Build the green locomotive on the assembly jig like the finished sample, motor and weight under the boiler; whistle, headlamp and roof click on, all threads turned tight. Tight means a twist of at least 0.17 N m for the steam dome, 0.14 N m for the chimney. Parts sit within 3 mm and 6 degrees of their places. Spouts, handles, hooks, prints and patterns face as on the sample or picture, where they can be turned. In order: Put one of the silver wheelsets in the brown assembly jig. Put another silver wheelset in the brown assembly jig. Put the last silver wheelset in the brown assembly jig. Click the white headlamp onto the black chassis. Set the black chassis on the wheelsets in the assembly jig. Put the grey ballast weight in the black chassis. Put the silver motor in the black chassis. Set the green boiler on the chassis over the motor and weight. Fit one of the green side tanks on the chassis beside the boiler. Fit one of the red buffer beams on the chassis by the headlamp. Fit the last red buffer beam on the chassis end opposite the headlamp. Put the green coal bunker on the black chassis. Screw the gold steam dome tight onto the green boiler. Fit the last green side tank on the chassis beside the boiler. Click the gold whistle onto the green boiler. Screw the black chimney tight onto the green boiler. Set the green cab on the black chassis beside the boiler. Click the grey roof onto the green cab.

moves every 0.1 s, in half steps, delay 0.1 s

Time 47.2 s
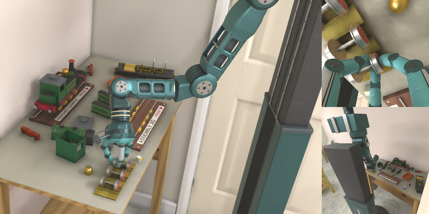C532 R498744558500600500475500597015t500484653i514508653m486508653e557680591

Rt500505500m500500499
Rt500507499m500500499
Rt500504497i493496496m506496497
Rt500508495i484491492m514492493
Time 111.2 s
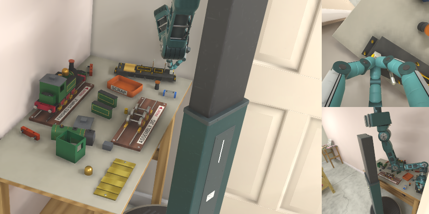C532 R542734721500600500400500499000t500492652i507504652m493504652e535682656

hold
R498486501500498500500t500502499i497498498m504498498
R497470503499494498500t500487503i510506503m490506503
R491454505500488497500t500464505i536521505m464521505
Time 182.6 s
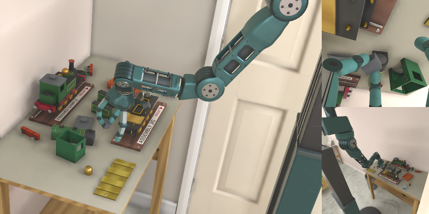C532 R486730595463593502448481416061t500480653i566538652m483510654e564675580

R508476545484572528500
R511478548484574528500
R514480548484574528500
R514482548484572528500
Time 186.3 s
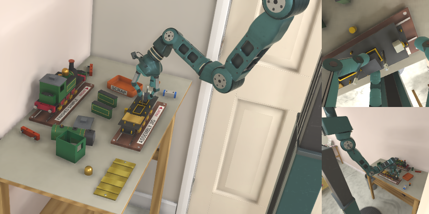C532 R516728644499600502597501526061t500480653i566538652m483510654e581680602

R498508501499498496500
R498508501
R500508500
R500508500
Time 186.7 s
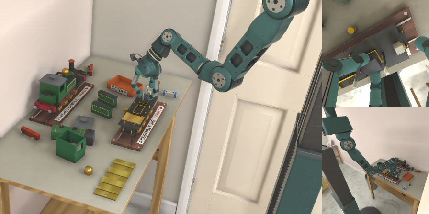C532 R515729644501600501596499526061t500480653i566538652m483510654e580679603

R502508499
R500506500
R500504500
hold
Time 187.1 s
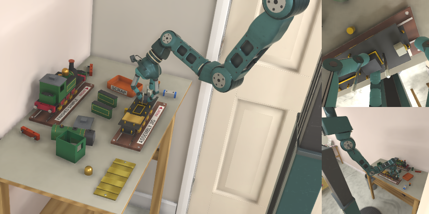C532 R516731644501600501596499526061t500480653i566538652m483510654e580679603

hold
Rt500488500m489506500
Rt500484498m490506499
Rt500486497m491505498
Rt500489499m491505499
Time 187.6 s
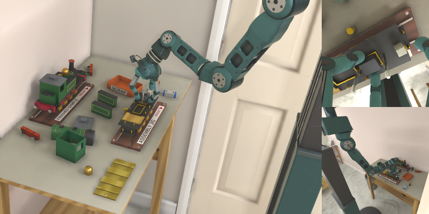C532 R516731644501600501596499526077t500466651i566538652m474515652e580679603

Rt500499501m496502500
Rt500503502m499501501
hold
hold
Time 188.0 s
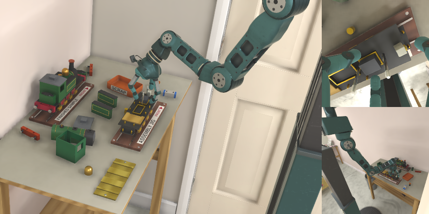C532 R516731644501600501596499526080t500466652i566538652m471517653e580679603

Rt500501500
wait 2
R501488507502502499500i495497500m499500500
R504474517506506498500i490494500
R510464534509514495500i490494500
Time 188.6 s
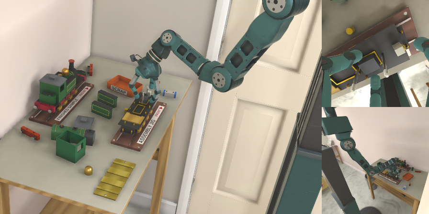C532 R516728646501600503597498525075t500467652i562536652m471517653e580679603

R521466550511524494500i490494500
R533478571506540495500i489494500
R546496587500552497500i489494500
R555516595494558499500i489494500
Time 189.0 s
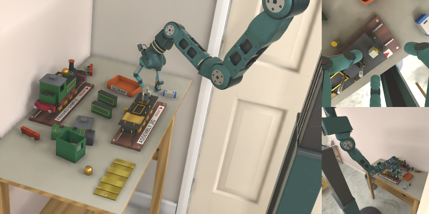C532 R522724659506600506600494499066t500467652i548528652m471517653e580678607

R559530594494560502500i490494500
R557538585497554505500i490494500
R554540575499548506500i490494500
R545540561499540506500i490494500
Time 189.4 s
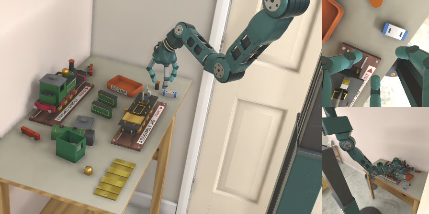C532 R534731677504600500592496461056t500467652i536521652m471517653e583676614

R538538552501534504500t500503499i498499499m505497498
R530536540503528503500t500499500i499499500m500500499
R524534529503524503500t500500501i499499500m501500500
R515528519503516503500t500498501i497498501m498501501
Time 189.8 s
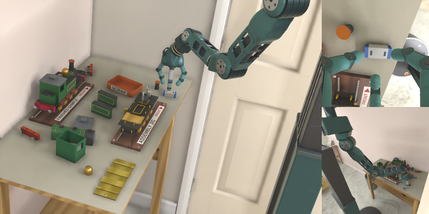C532 R541739686501600499581499442052t500467652i532519652m472516652e585675618

R508522509503508503500i497498500
R503512503
hold
R500500500500500500500
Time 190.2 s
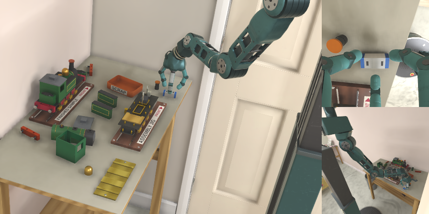C532 R542742687500600500579500439051t500466653i530517652m471517653e585675618

hold
R500502500
R499512498
R499524498
R499524498
R500516500
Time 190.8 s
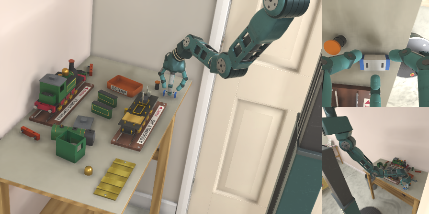C532 R542745687500600500579500439051t500466653i530517652m471517653e585674618

R500508500
hold
R500500500
hold
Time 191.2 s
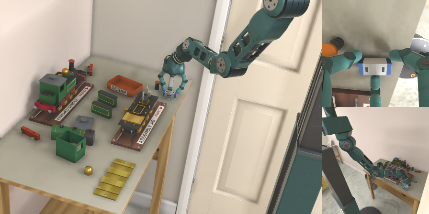C532 R542746687500600500579500439051t500466653i530517652m471517653e585674619

Rt500504500i498499500m503498500
Rt500509500i493496500m508496500
Rt500513500i490494500m511494500
Rt500506500i490494500m505497500
Rt500503500i496497500
